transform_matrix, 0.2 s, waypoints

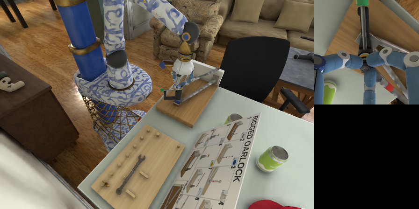R 428 4 913, 0 0 -100, 0 100 0, 11, tips 0 -15 133, 14 0 132, -6 10 130. Base. Camera 605 -555 1407, -32 60 -74, 87 49 2
matrix: -1.000 0.003 -0.005 0.428 0.003 1.000 -0.004 0.004 0.005 -0.004 -1.000 0.913; gripper: 0.011; thumb: 0.000 -0.015 0.133; index: 0.014 0.000 0.132; middle: -0.006 0.010 0.130
base: 0.000 0.000 0.000

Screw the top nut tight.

matrix: -0.890 0.456 -0.006 0.430 0.456 0.890 0.003 0.005 0.007 0.000 -1.000 0.914; gripper: 0.000; thumb: 0.000 -0.001 0.123; index: -0.006 -0.001 0.118; middle: 0.002 -0.005 0.121
